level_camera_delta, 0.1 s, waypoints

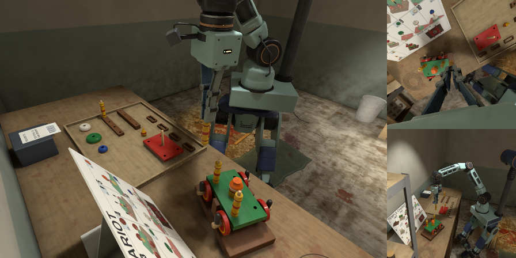R 45 254 443, -1 100 -1, -43 0 90, 7. Base. Camera 535, 3 56 83, 100 -4 0

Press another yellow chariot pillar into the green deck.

R541493463499500500493
